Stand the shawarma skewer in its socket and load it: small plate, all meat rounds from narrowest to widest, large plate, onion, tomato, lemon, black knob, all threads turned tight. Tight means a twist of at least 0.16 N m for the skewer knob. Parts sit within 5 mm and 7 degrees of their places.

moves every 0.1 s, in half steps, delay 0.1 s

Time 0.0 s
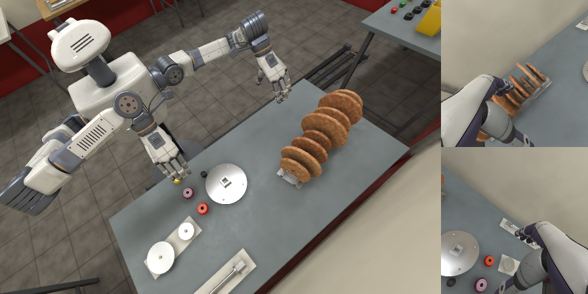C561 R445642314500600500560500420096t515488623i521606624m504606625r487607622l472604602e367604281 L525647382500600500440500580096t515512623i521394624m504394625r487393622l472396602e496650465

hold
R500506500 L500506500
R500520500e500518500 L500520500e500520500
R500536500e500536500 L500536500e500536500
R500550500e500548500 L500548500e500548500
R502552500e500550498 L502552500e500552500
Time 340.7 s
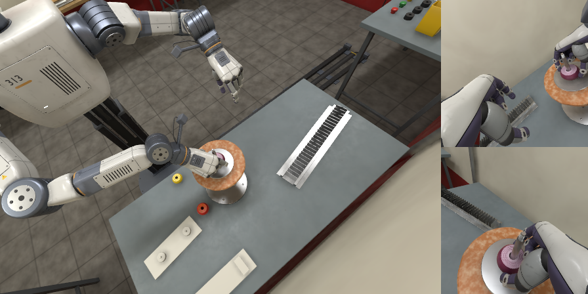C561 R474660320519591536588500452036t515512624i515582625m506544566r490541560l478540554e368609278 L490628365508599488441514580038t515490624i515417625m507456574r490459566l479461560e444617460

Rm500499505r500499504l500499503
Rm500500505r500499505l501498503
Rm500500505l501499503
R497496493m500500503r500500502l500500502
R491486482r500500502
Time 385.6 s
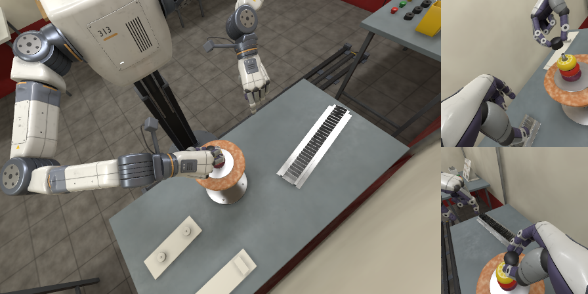C561 R474631315515577563597500477022t515528625i524564625m505565625r490543556l478542551e361606291 L506628354503599486478514597038t515490624i515417625m507456574r490459566l479461560e533551454

R500504510
R500506510
R500506510
R500508510
R500508510
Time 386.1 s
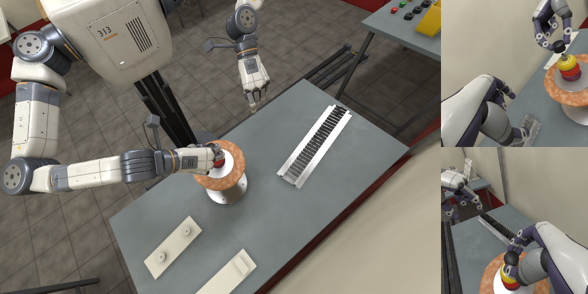C561 R474632318515577563597500477022t515528625i524564625m505565625r490543556l478542551e361607292 L506628354503599486478514597038t515490624i515417625m507456574r490459566l479461560e533551454

R500508508
R499508504
R500510502
R500512502
R500512500
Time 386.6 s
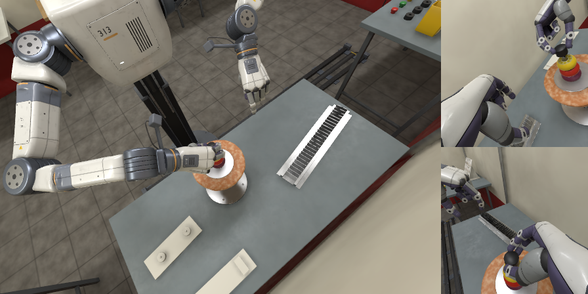C561 R474634320515577563597500477022t515528625i524564625m505565625r490543556l478542551e361608292 L506628354503599486478514597038t515490624i515417625m507456574r490459566l479461560e533551454

R500512500
R500500500t502522493m501492497
hold
hold
hold
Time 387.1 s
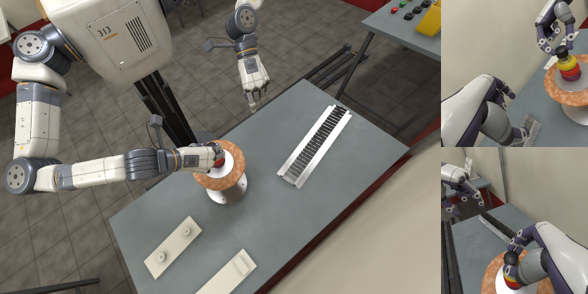C561 R474635320515577563597500477022t516527625i524564625m507565625r490543556l478542551e361608292 L506628354503599486478514597038t515490624i515417625m507456574r490459566l479461560e533551454

hold
hold
hold
R500490498500496500500
R503480496500492500500
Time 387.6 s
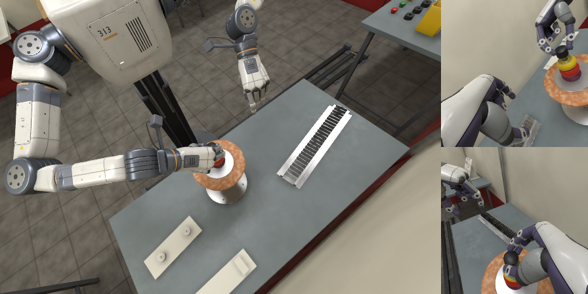C561 R474635320515577563597500477022t516527625i524564626m507565625r490543556l478542551e361608292 L506628354503599486478514597038t515490624i515417625m507456574r490459566l479461560e533551454

R507482495500484500500
R509490496500478500500
R511496496500474500500
R511496494500474500500
R511496494500474500500
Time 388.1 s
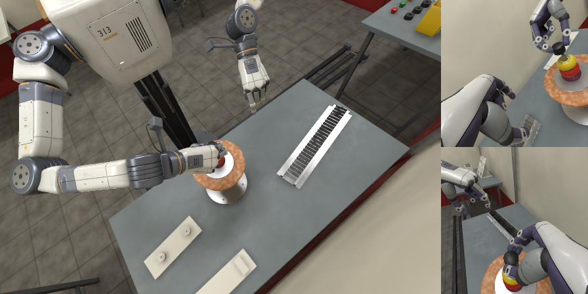C561 R475632319506577564600500491022t516527625i524564625m507565625r490543556l478542551e367608292 L506628354503599486478514597038t515490624i515417625m507456574r490459566l479461560e533551454

R511496494500474500500
R511498496500474500500
R511498496500474500500
R511498496500474500500
R511496494500472500500t500522493m499492498
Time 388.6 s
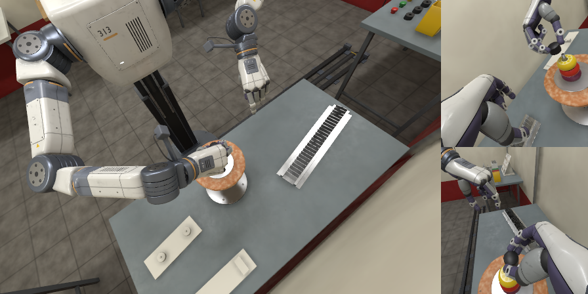C561 R477631318490576564599500515022t516527625i524564625m507565625r490543556l478542551e379607294 L506628354503599486478514597038t515490624i515417625m507456574r490459566l479461560e533551454

R511496494498474500500
R511496496500474500500
R511498496500474500500
R511496496500474500500t504522493m500490496
R511496496498474502500
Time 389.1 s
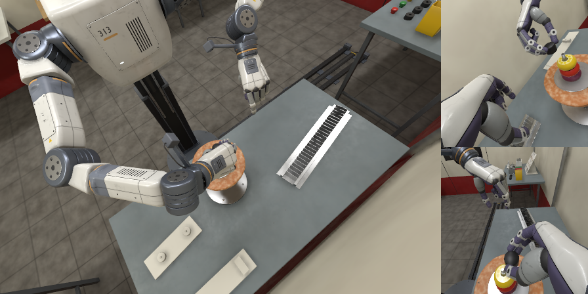C561 R480630316476576560593500538022t513528624i524564625m506566626r490543556l478542551e392604296 L506628354503599486478514597038t515490624i515417625m507456574r490459566l479461560e533551454

R509496496498474502500
R511498496500474500500
R511498496500474500500
R509498498500474500500
R509496498500478500500
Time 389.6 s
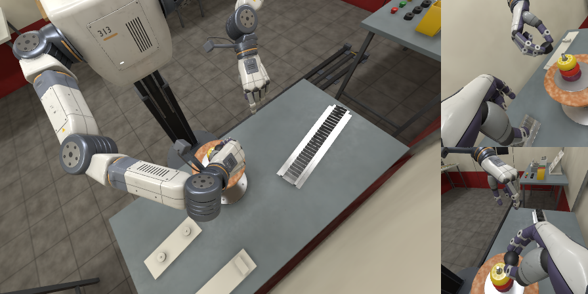C561 R482630315462577552581500558022t514528624i524564625m507566625r490543556l478542551e407599302 L506628354503599486478514597038t515490624i515417625m507456574r490459566l479461560e533551454

R504498499500486500500
hold
hold
hold
hold
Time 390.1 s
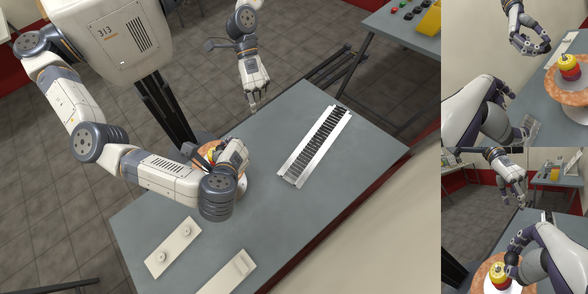C561 R483629314457577548574500567022t514528624i524564625m507566625r490543556l478542551e414595306 L506628354503599486478514597038t515490624i515417625m507456574r490459566l479461560e533551454

hold
R498502502
R493502505
R491504506
R491504506
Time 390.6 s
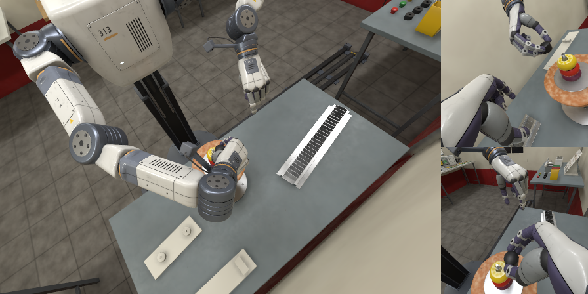C561 R482629315457577548574500567022t514528624i524564625m507566625r490543556l478542551e413596305 L506628354503599486478514597038t515490624i515417625m507456574r490459566l479461560e533551454

R489502506t504522493
R491502506e480504490
R490502508e482502488
R491504506
R491504506
